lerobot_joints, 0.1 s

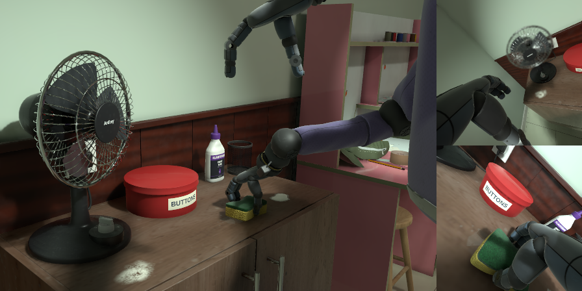R joints 6 36 -17 90 2 -66 67, 444 -436 820, 0 0 -100, 72 -70 0, 44, tips 17 7 105, 26 66 107, 7 66 107. L joints 95 0 -83 91 -124 96 -93, 470 -80 1184, 0 0 -100, -100 0 0, 83, tips 17 11 104, 26 -92 107, 7 -92 107. Torso joints 454. Camera 573 556 1225, -6 -97 -24, -100 5 2
{"right_j1.pos": 6.0, "right_j2.pos": 35.9, "right_j3.pos": -16.9, "right_j4.pos": 90.3, "right_j5.pos": 1.7, "right_j6.pos": -66.3, "right_j7.pos": 67.3, "right_grip.pos": 54, "right_thumb_x.pos": 17.1, "right_thumb_y.pos": 6.6, "right_thumb_z.pos": 105.4, "right_index_x.pos": 26.3, "right_index_y.pos": 66.4, "right_index_z.pos": 106.6, "right_middle_x.pos": 7.2, "right_middle_y.pos": 66.5, "right_middle_z.pos": 106.6, "left_j1.pos": 95.4, "left_j2.pos": -0.2, "left_j3.pos": -83.2, "left_j4.pos": 90.8, "left_j5.pos": -124.1, "left_j6.pos": 96.2, "left_j7.pos": -93.0, "left_grip.pos": 100, "left_thumb_x.pos": 16.7, "left_thumb_y.pos": 10.8, "left_thumb_z.pos": 104.2, "left_index_x.pos": 26.3, "left_index_y.pos": -91.8, "left_index_z.pos": 106.6, "left_middle_x.pos": 7.2, "left_middle_y.pos": -91.8, "left_middle_z.pos": 106.6, "t1.pos": 453.8}

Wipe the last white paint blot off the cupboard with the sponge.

{"right_j1.pos": 4.9, "right_j2.pos": 37.7, "right_j3.pos": -16.0, "right_j4.pos": 90.0, "right_j5.pos": 3.5, "right_j6.pos": -64.9, "right_j7.pos": 66.9, "right_grip.pos": 35, "right_thumb_x.pos": 17.0, "right_thumb_y.pos": 13.5, "right_thumb_z.pos": 105.3, "right_index_x.pos": 26.3, "right_index_y.pos": 62.8, "right_index_z.pos": 105.8, "right_middle_x.pos": 7.2, "right_middle_y.pos": 63.4, "right_middle_z.pos": 106.4, "left_j1.pos": 95.5, "left_j2.pos": -0.2, "left_j3.pos": -83.2, "left_j4.pos": 90.6, "left_j5.pos": -124.0, "left_j6.pos": 96.2, "left_j7.pos": -93.1, "left_grip.pos": 100, "left_thumb_x.pos": 16.7, "left_thumb_y.pos": 10.8, "left_thumb_z.pos": 104.2, "left_index_x.pos": 26.3, "left_index_y.pos": -91.8, "left_index_z.pos": 106.6, "left_middle_x.pos": 7.2, "left_middle_y.pos": -91.8, "left_middle_z.pos": 106.6, "t1.pos": 452.5}
